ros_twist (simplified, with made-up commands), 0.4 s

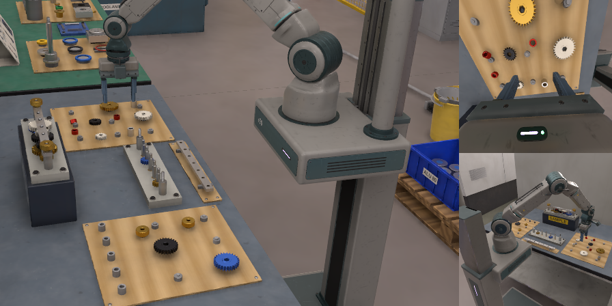R 520 -347 98, 1 0 -100, -100 2 -1, 72. Base. Camera 768 1485 870, -28 -84 -46, -96 29 5

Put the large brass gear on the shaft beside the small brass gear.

twist: {linear: {x: 0.031, y: -0.229, z: -0.004}, angular: {x: 0.00, y: 0.01, z: 0.02}}
gripper: {position: 0.072}
cmd_vel: {linear: {x: 0.000, y: 0.000}, angular: {z: 0.000}}
